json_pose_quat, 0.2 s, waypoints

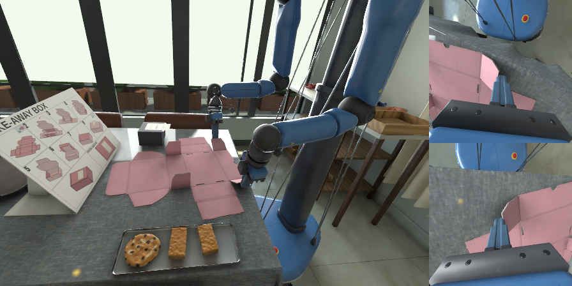R 344 -187 42, 1 30 -96, 0 96 30, 0. L 341 168 42, 0 -30 -96, -1 96 -30, 0. Base. Camera 626 643 489, -28 -83 -48, -96 28 7
{"right": {"position": [0.344, -0.187, 0.042], "rotation": [0.003, -0.001, 0.989, 0.149], "gripper": 0.000}, "left": {"position": [0.341, 0.168, 0.042], "rotation": [0.001, -0.003, 0.989, -0.150], "gripper": 0.000}, "base": [0.000, 0.000, 0.000]}

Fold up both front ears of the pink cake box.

{"right": {"position": [0.344, -0.162, 0.051], "rotation": [-0.001, 0.000, 0.977, 0.215]}, "left": {"position": [0.342, 0.143, 0.050], "rotation": [0.001, -0.003, 0.976, -0.217]}}
